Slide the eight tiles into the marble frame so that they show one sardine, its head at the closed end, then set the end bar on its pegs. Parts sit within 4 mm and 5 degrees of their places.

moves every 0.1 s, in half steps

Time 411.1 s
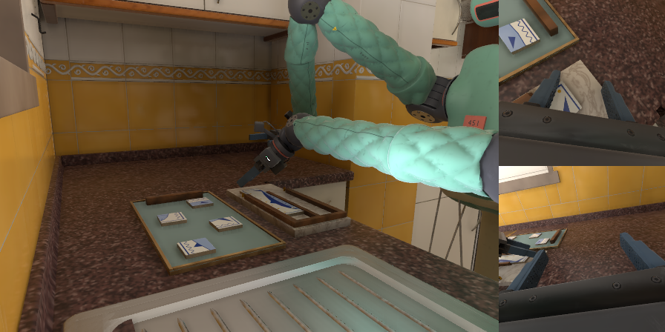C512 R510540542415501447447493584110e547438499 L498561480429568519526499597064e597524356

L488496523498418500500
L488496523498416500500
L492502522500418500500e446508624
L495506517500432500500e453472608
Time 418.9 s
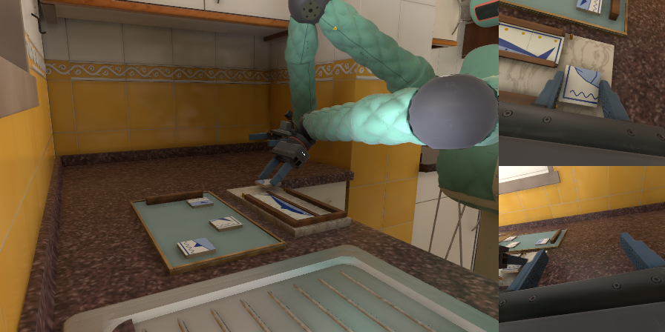C512 R510540542415501447447493584110e547438499 L514562481436569466453500588054e583507380

hold
L506508497
L507520495
L507520495
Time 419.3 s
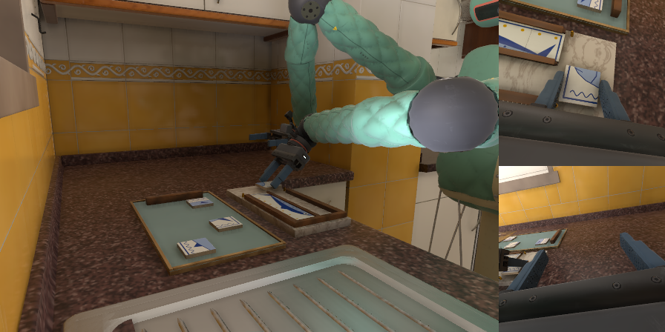C512 R510540542415501447447493584110e547437498 L515565481436569466453500588054e583509379

L505510495500500500510
L504502497500500500506
hold
hold
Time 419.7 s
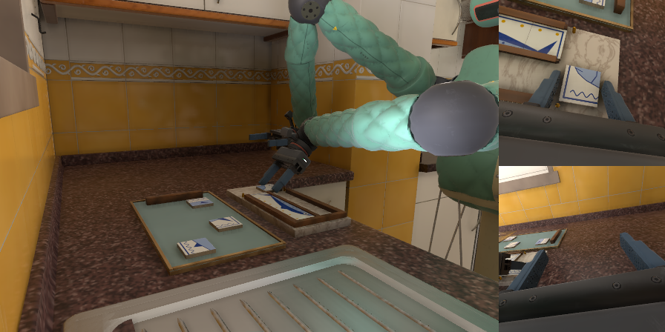C512 R510540542415501447447493584110e547437499 L515566480436569466453500589059e583510379

L503496495
L510494486
L516494475
L523494459
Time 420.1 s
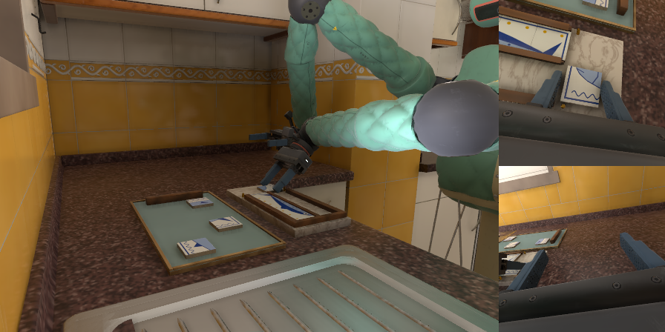C512 R510540542415501447447493584110e547437498 L516566478436569466453500588060e585510376

L528496452
L523496459
L516498477
L508498490
